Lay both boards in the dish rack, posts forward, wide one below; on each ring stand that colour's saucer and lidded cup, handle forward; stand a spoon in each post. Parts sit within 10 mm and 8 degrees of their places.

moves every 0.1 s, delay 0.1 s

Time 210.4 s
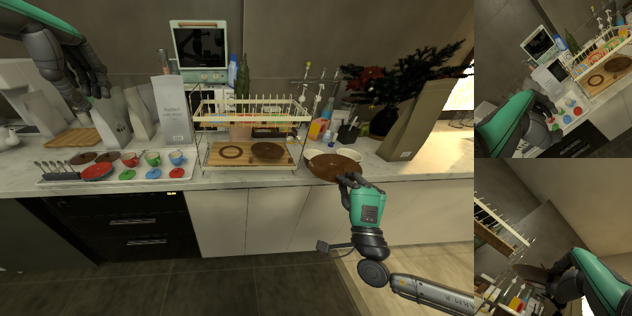C537 R573581332512513598501401512000t513533624i526546624m504550625r489543556l478542551e624559234 L437519320500599517498517401030t515476625i521431625m504431625r488430622l473428609e376519246 E500530

R443501500500488500500i494489494e488526514
R443501500501488500500e486527516
R443500500501487500500e484526516
R443501500500487500500i499489496e482526516
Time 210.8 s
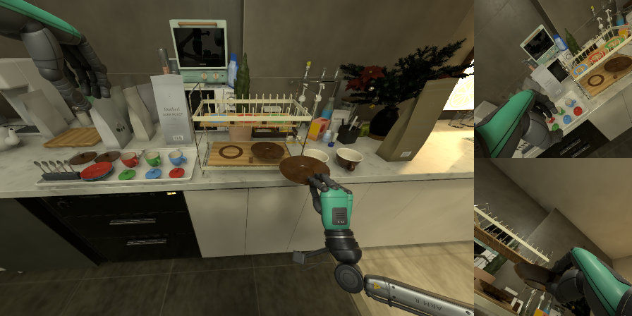C537 R550582332495513599499401513000t514534624i521548625m504549625r489543556l478542551e619569238 L437519320500599517498517401030t515476625i521431625m504431625r488430622l473428609e376519246 E500530

R443500500500487500500
R443501500500487499500
R446501501500488500500i498487494m501491494
R455500500500490500500
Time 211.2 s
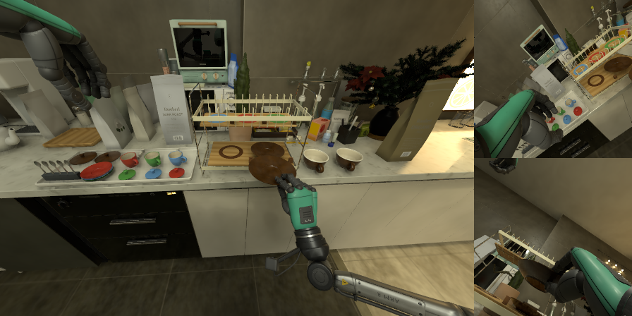C537 R527582332479513597497401512000t515534624i522549625m504548625r489543556l478542551e612579245 L437519320500599517498517401030t515476625i521431625m504431625r488430622l473428609e376519246 E500530

R467500500500493500500
R483500500500496500500t503524491i501489496m497493496
R494500500
hold
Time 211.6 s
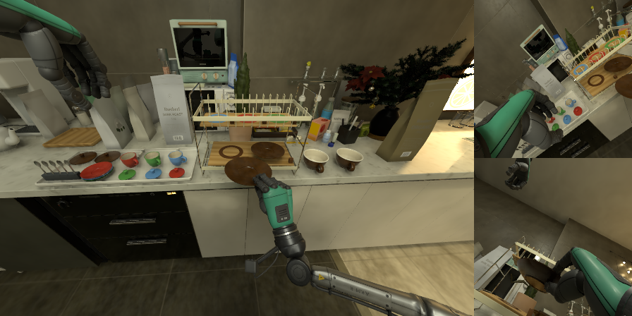C537 R513582332469513594496401512000t516534624i521549625m507548624r489543556l478542551e605585249 L437519320500599517498517401030t515476625i521431625m504431625r488430622l473428609e376519246 E500530

Ri495488494m499490494
hold
hold
R496500515t506526490i495489495m503489493
